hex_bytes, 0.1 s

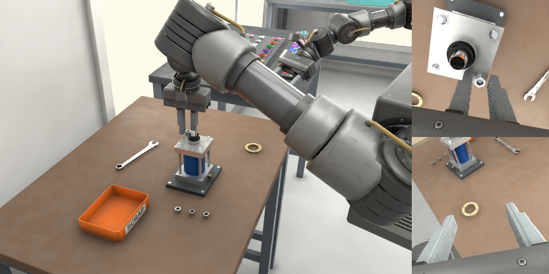R 217 503 1106, -69 50 -52, -60 0 80, 66. L -48 527 888, 0 100 0, -94 0 34, 21. Base. Camera 658, 0 53 85, 100 0 0

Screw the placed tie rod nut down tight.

8008008008008008006668008008008008007F7FFF800800800
